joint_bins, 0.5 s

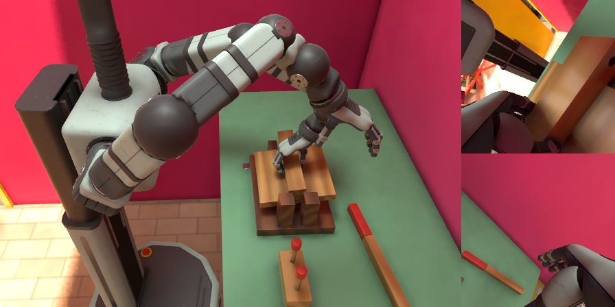R joints 146 21 66 81 76 -20 -32, 545 -139 382, 0 0 -100, 100 0 0, 81, tips 13 -10 103, 18 89 104, 3 89 105, -11 90 102. L joints 121 -12 -2 65 -69 -70 -107, 479 54 119, 16 -10 -98, 98 8 15, 39, tips 14 -15 105, 18 -67 105, 4 -67 105, -10 -67 102. Torso joints 730. Base. Camera 365 -706 892, -5 72 -70, 100 7 -1

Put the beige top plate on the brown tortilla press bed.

128 128 128 128 128 128 128 255 128 128 128 128 128 128 128 128 128 128 128 128 127 124 120 132 127 136 123 76 128 128 128 128 128 128 128 128 128 128 128 128 128 128 128 128
